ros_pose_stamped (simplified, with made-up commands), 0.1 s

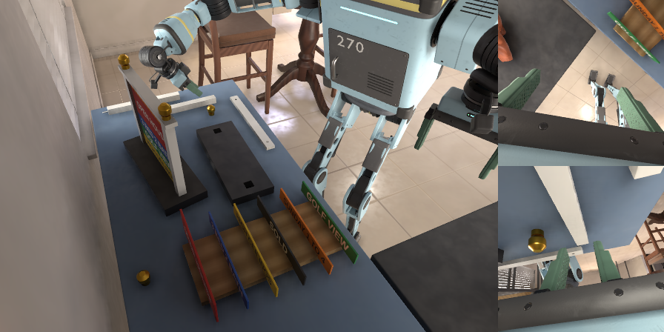R 384 -487 69, -59 26 -77, -40 -92 0, 36. L 469 368 319, 0 0 -100, 0 -100 0, 110. Base. Camera 1084 403 761, -53 -48 -70, -67 74 0
right_pose: {position: {x: 0.3842, y: -0.4871, z: 0.0685}, orientation: {x: -0.920, y: 0.192, z: 0.335, w: 0.072}}
right_gripper: {position: 0.0360}
left_pose: {position: {x: 0.4689, y: 0.3679, z: 0.3191}, orientation: {x: 1.000, y: 0.000, z: 0.000, w: 0.001}}
left_gripper: {position: 0.1100}
base: {forward: 0.0000, left: 0.0000, turn_left: 0.000}

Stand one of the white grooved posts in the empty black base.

right_pose: {position: {x: 0.3842, y: -0.4870, z: 0.0650}, orientation: {x: -0.920, y: 0.192, z: 0.334, w: 0.071}}
left_pose: {position: {x: 0.4688, y: 0.3681, z: 0.3190}, orientation: {x: 1.000, y: 0.000, z: -0.001, w: 0.000}}
